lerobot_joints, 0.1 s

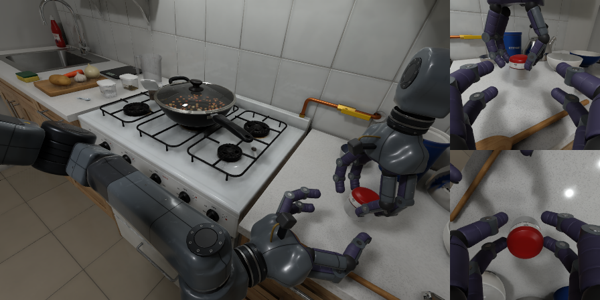R joints 109 57 -115 74 -77 85 148, 678 -372 1013, -1 0 -100, 69 72 -1, 48, tips 22 -33 176, 22 33 176, -22 37 177, -22 -37 177. L joints 53 3 -88 101 147 67 -8, 570 -336 1009, 88 -47 0, -47 -88 0, 91, tips 22 55 176, 22 -56 176, -22 -54 176, -22 54 176. Torso joints 647. Camera 224 -290 1352, 69 43 -58, 57 -82 8
{"right_j1.pos": 108.7, "right_j2.pos": 56.6, "right_j3.pos": -114.9, "right_j4.pos": 73.8, "right_j5.pos": -77.5, "right_j6.pos": 84.9, "right_j7.pos": 148.2, "right_grip.pos": 31, "right_thumb_x.pos": 22.1, "right_thumb_y.pos": -33.5, "right_thumb_z.pos": 175.9, "right_index_x.pos": 22.1, "right_index_y.pos": 33.3, "right_index_z.pos": 176.1, "right_middle_x.pos": -22.1, "right_middle_y.pos": 36.5, "right_middle_z.pos": 177.0, "right_ring_x.pos": -22.1, "right_ring_y.pos": -36.9, "right_ring_z.pos": 177.3, "left_j1.pos": 53.0, "left_j2.pos": 3.1, "left_j3.pos": -87.6, "left_j4.pos": 101.4, "left_j5.pos": 146.6, "left_j6.pos": 67.2, "left_j7.pos": -7.5, "left_grip.pos": 60, "left_thumb_x.pos": 22.2, "left_thumb_y.pos": 55.0, "left_thumb_z.pos": 175.8, "left_index_x.pos": 22.1, "left_index_y.pos": -55.6, "left_index_z.pos": 175.8, "left_middle_x.pos": -22.1, "left_middle_y.pos": -53.8, "left_middle_z.pos": 175.9, "left_ring_x.pos": -22.1, "left_ring_y.pos": 53.7, "left_ring_z.pos": 175.9, "t1.pos": 647.3}

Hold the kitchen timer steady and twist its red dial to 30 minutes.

{"right_j1.pos": 106.5, "right_j2.pos": 56.5, "right_j3.pos": -115.5, "right_j4.pos": 73.6, "right_j5.pos": -77.9, "right_j6.pos": 81.8, "right_j7.pos": 148.2, "right_grip.pos": 31, "right_thumb_x.pos": 22.1, "right_thumb_y.pos": -33.5, "right_thumb_z.pos": 175.8, "right_index_x.pos": 22.1, "right_index_y.pos": 33.4, "right_index_z.pos": 176.0, "right_middle_x.pos": -22.1, "right_middle_y.pos": -6.6, "right_middle_z.pos": 159.3, "right_ring_x.pos": -22.1, "right_ring_y.pos": 7.0, "right_ring_z.pos": 159.5, "left_j1.pos": 52.1, "left_j2.pos": 4.9, "left_j3.pos": -89.0, "left_j4.pos": 105.9, "left_j5.pos": 145.4, "left_j6.pos": 70.3, "left_j7.pos": -7.9, "left_grip.pos": 60, "left_thumb_x.pos": 22.2, "left_thumb_y.pos": 55.1, "left_thumb_z.pos": 175.9, "left_index_x.pos": 22.1, "left_index_y.pos": -55.5, "left_index_z.pos": 176.2, "left_middle_x.pos": -22.1, "left_middle_y.pos": -53.9, "left_middle_z.pos": 176.0, "left_ring_x.pos": -22.1, "left_ring_y.pos": 54.5, "left_ring_z.pos": 176.0, "t1.pos": 647.2}
